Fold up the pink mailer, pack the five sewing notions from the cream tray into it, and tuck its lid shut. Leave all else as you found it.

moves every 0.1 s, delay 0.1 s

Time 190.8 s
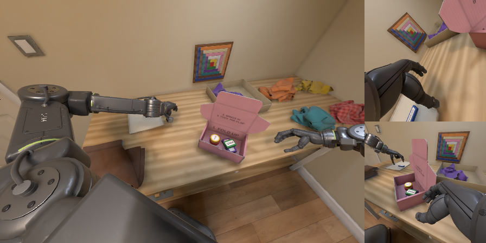C548 R601608315440577479467500594034t513516604i518563605m503563605r489563602l477565592e620564231 L480619371502598520461519410069t513501605i520420605m505420605r491466556l482467550e403555315 E527548

L451509525496476500500e494497495
L452510525496476500500
L453512525494476500500
L454513525494476499500
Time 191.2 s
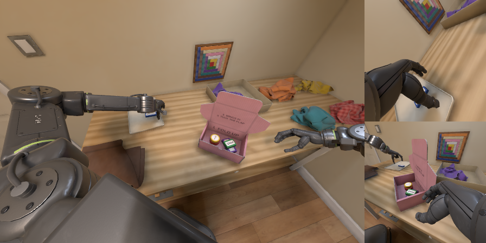C548 R601608315440577479467500594034t513516604i518563605m503563605r489563602l477565592e620564231 L463622380498599515488514402069t513501605i520420605m505420605r491466556l482467550e401554313 E527548

L455514525493476498500
L456514525492477497500
L457515525491477496500
L466512520492481496500
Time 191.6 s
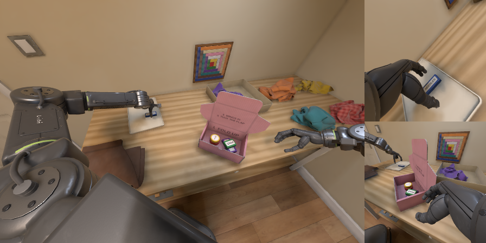C548 R601608315440577479467500594034t513516604i518563605m503563605r489563602l477565592e621564231 L449627388499600504515505401069t513501605i520420605m505420605r491466556l482467550e402555314 E527548

L479507512
hold
hold
hold
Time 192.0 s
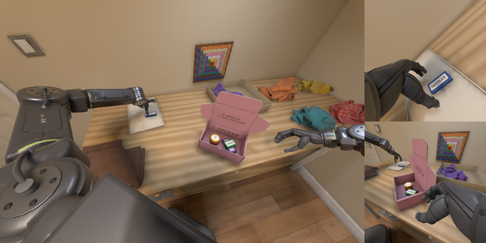C548 R601608315440577479467500594034t513516604i518563605m503563605r489563602l477565592e621564231 L443629391501600500525500403069t513501605i520420605m505420605r491466556l482467550e403556315 E527548

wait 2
L501500499
hold
L501500498
L501499498
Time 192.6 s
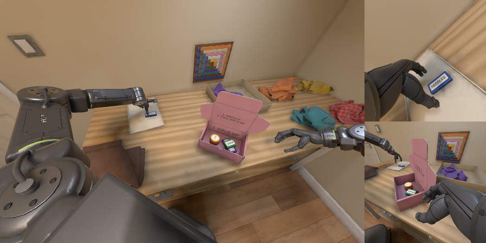C548 R601608315440577479467500594034t513516604i518563605m503563605r489563602l477565592e621564231 L444629391501600500525500403069t513501605i520420605m505420605r491466556l482467550e403556315 E527548

hold
hold
hold
L501503502t500497500i500506500m500505500
L502507505
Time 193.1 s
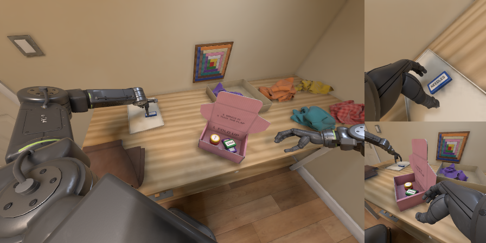C548 R601608315440577479467500594034t513516604i518563605m503563605r489563602l477565592e621564231 L444630391501600500525500403067t513501605i520422605m505421605r491466556l482467550e403556315 E527548

L503512508t500497500i500506500m500505500
L504515509t500497500i500506500m500505500
L504517509t500497500i500505500m500505500e516503512
L504518509t500497500i500505500m500505500e516505511
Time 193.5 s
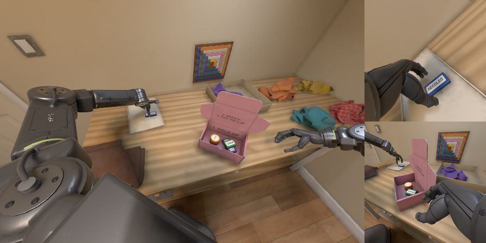C548 R601608315440577479467500594034t513516604i518563605m503563605r489563602l477565592e621564231 L445635394501600500525500403055t513497605i520430605m505428605r491466556l482467550e407558318 E527548

L503517506t500497500i500505500m500505500e515506511
L502516503t500497500i500505500m500505500
L501511501t500497500i500505500m500505500
L500507500t500497500i500505500m500505500
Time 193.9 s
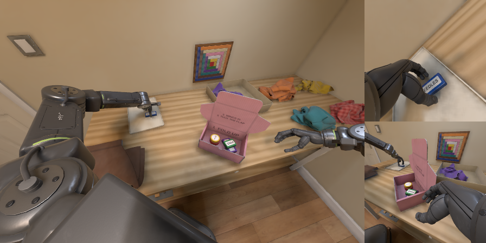C548 R601608315440577479467500594034t513516604i518563605m503563605r489563602l477565592e621564231 L446640396501600500525500403046t513494605i520435605m505434605r491466556l482467550e410559320 E527548

Lt500497500i500505500m500505500
Lt500496500i500505500m500505500
Li500505500m500505500
Lt500496500i500505500m500505500
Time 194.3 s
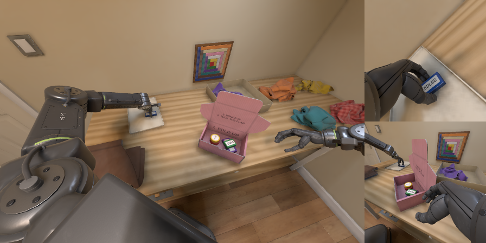C548 R601607315440577479467500594034t513516604i518563605m503563605r489563602l477565592e621564231 L446641396501600500525500403036t513490605i520442605m505440605r491466556l482467550e411559321 E527548

Lt500495500i500505500m500505500
Lt500494500i500505500m501505500
Lt500497500i500503500m501505500
Li500501500m500501500
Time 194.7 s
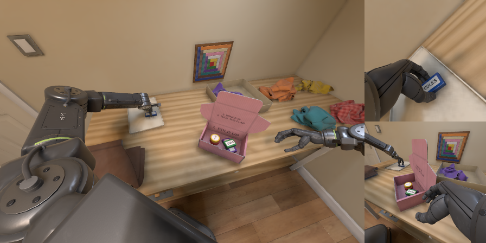C548 R601608315440577479467500594034t513516604i518563605m503563605r489563602l477565592e621564231 L446641396501600500525500403029t513487605i520445606m506445606r491466556l482467550e411559321 E527548

Lt500492499i500503499m500503499r500500499l500500499
Lt501486497i499505498m499504497r500500497l501500498
Lt501483497i499507498m500506497
Lt501485497l501500498
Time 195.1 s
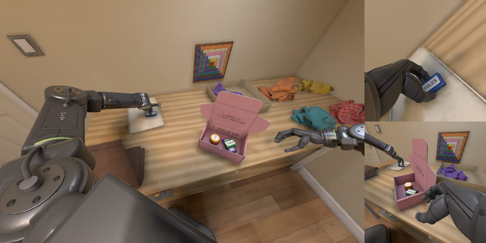C548 R601608315440577479467500594034t513516604i518563605m503563605r489563602l477565592e621564231 L446641396501600500525500403028t513485605i520445605m505445605r491466553l482467549e411559321 E527548

L501492498t501485497i499509498m500508497r500500498l501500498
L501478498r500500498
L509465493500501500500r500500498l500500498
L522458485500503500500
